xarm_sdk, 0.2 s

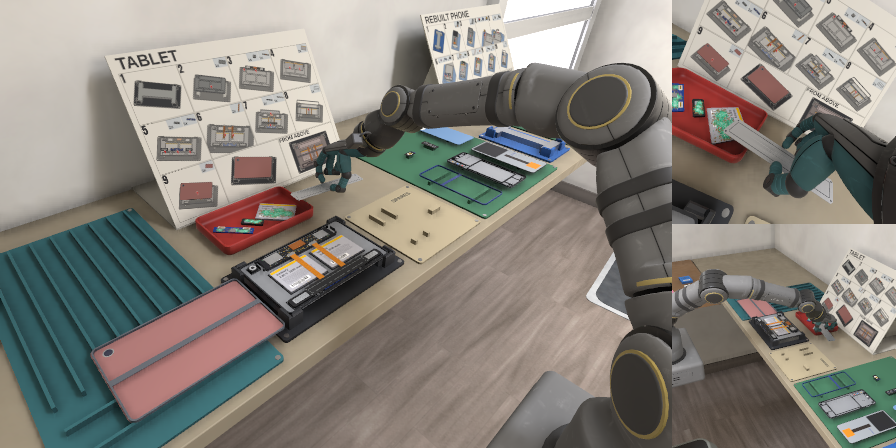R 640 -145 893, 6 31 -95, 99 -14 1, 14, tips 15 20 91, 15 56 92, 6 38 52. Base. Camera 123 352 1303, 58 -59 -57, -69 -72 4
arm.set_servo_cartesian([639.6, -145.0, 893.0, 179.3, -18.1, 81.9])
arm.set_gripper_position(146)
arm.move_thumb(15.0, 20.3, 91.2)
arm.move_index(15.2, 55.9, 92.1)
arm.move_middle(5.5, 37.7, 52.4)
base.move(0.0, 0.0, 0.0)

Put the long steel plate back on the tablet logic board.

arm.set_servo_cartesian([606.2, -90.2, 896.4, 180.1, -17.9, 84.2])
arm.set_gripper_position(0)
arm.move_thumb(15.0, 28.8, 87.7)
arm.move_index(16.6, 45.4, 87.6)
arm.move_middle(5.5, 37.0, 53.0)
